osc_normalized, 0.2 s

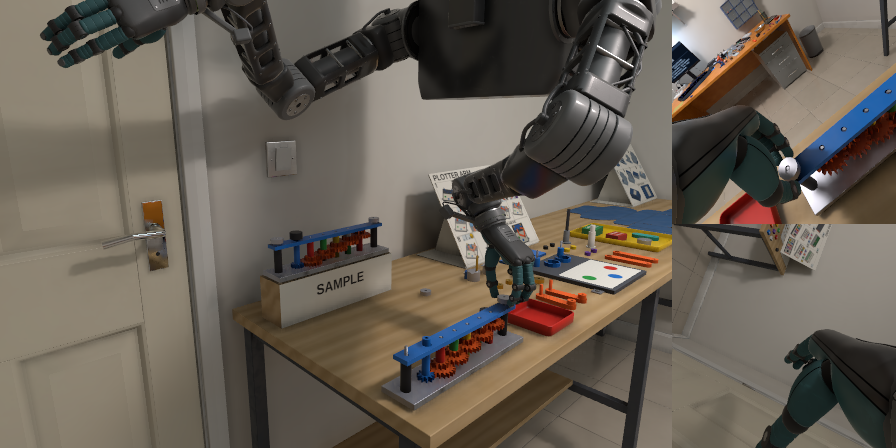R 744 -135 534, 53 -72 -44, 75 64 -15, 96, tips 15 -12 123, 21 106 124, 4 106 125, -13 107 122. L 120 128 95, 0 -1 -100, -14 -99 1, 29, tips 16 -24 124, 25 -68 126, 6 -68 125, -10 -41 58. Base. Camera 923 579 451, -62 -75 -23, -77 64 -2

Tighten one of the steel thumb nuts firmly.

[0.000, 0.000, 0.000, 0.000, 0.000, 0.000, -1.00, 0.000, 0.000, 0.000, 0.000, 0.000, 0.000, 0.000, 0.000, 0.000, 0.000, 0.000, 0.000, 0.000, 0.000, 0.000, 0.000, 0.000, 0.000, 0.28, 0.000, 0.000, 0.000, -0.003, -0.009, 0.001, 0.000, -0.006, 0.000, 0.000, 0.004, 0.027, 0.000, 0.000, 0.000]
